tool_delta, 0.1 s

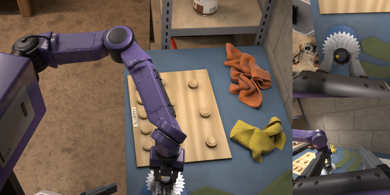R -59 855 401, 89 7 45, 46 -9 -88, 94. L 56 1071 598, 0 100 0, 99 0 -10, 42. Base. Camera 1210, 0 76 65, 100 0 0

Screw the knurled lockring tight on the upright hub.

R500500500 L501500500500500561490 B500500500
